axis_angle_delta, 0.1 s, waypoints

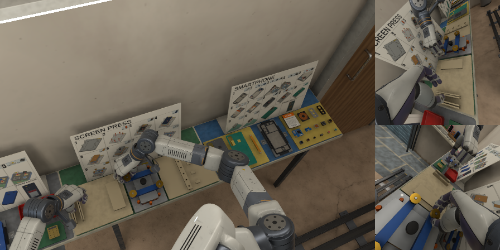R 541 61 61, -1 -1 -100, -8 100 0, 19, tips 14 29 124, 24 65 126, 5 62 125, -9 40 62, -21 39 56. L 479 265 118, 0 0 -100, -57 82 0, 26, tips 15 -26 124, 24 -68 125, 7 -67 125, -10 -41 66, -21 -39 59. Base. Camera -12 158 1404, 44 -27 -86, -40 -91 8

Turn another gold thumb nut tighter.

right position: -0.1 0.0 0.1; rotation: 0.00 0.00 -1.00 15.0; gripper: 0.5; thumb: 0.5 3.5 -1.6; index: -0.3 -2.1 -0.8; middle: 0.0 -1.7 -0.8; ring: 0.0 0.0 -0.3; little: 0.0 0.0 -0.2
left position: 0.0 0.1 0.0; rotation: 0.01 -0.12 0.99 0.9; gripper: 2.7; thumb: 0.0 0.0 0.0; index: 0.0 0.1 0.0; middle: 0.0 0.0 0.0; ring: 0.0 0.0 0.0; little: 0.0 0.0 0.0
base: 0.0 -0.1 0.0
